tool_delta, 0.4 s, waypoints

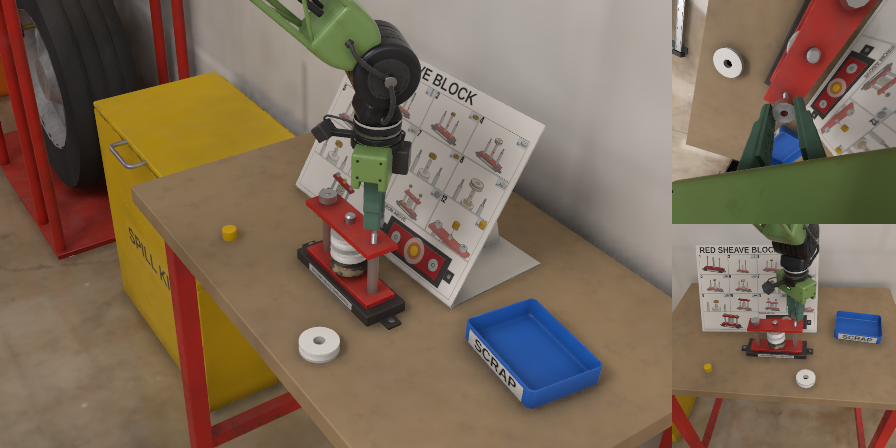R 58 704 1024, 0 100 0, 21 0 98, 25. Base. Camera 857, 0 57 82, 100 -1 0

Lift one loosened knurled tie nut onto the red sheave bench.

R491471497500500569475 B500500500
